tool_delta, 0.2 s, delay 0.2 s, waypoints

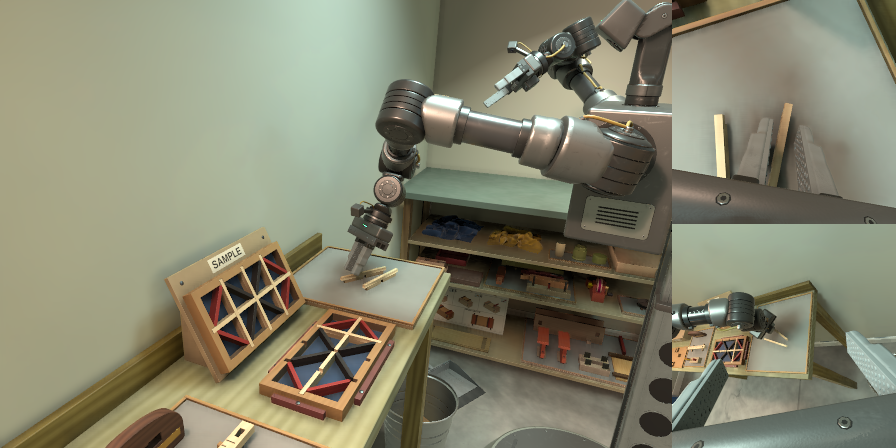R 432 58 1301, -80 58 -19, 9 42 90, 110. L 53 464 1040, -41 88 -25, -52 0 85, 22. Camera 509, 1 32 95, 100 -2 0

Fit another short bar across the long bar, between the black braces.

R500500500 L493500512500501501500
